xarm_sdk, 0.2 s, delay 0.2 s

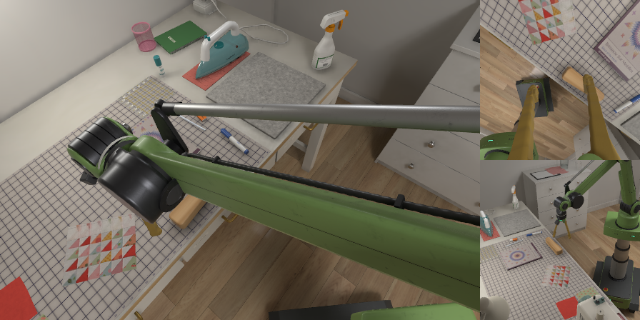R 594 -435 1084, -1 0 -100, 11 -99 0, 96. Camera 384 -167 1690, 0 -53 -85, -100 8 -5
arm.set_servo_cartesian([594.3, -435.1, 1083.5, 179.9, 0.5, 6.2])
arm.set_gripper_position(850)

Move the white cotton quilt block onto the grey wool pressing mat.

arm.set_servo_cartesian([696.7, -435.6, 1057.9, 179.9, -0.1, 7.1])
